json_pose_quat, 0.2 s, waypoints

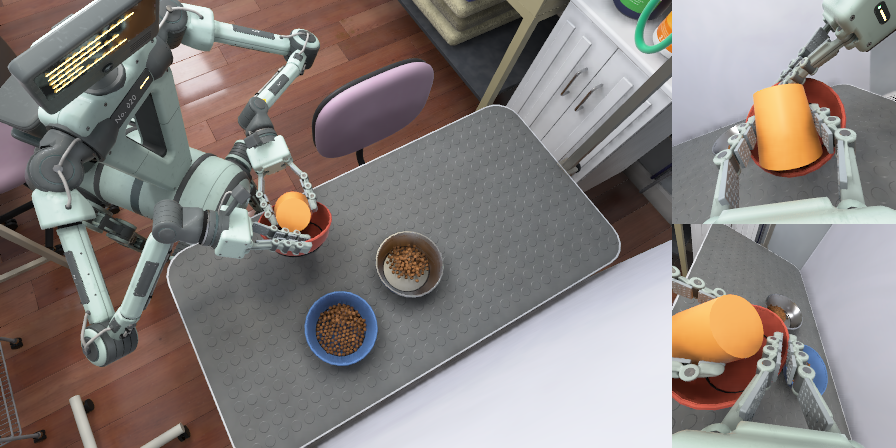R 581 -160 1009, 81 34 -49, 53 -77 35, 6. L 534 -95 984, 70 -71 -10, -72 -69 -12, 73. Camera 734 -392 1779, -13 35 -93, 93 37 1
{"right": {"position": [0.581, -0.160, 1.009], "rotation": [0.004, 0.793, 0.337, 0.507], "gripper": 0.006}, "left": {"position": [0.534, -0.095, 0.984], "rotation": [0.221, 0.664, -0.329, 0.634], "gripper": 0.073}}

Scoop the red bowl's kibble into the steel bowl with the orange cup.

{"right": {"position": [0.581, -0.162, 1.008], "rotation": [-0.015, 0.799, 0.328, 0.504], "gripper": 0.000}, "left": {"position": [0.535, -0.097, 0.982], "rotation": [0.187, 0.702, -0.364, 0.583], "gripper": 0.067}}
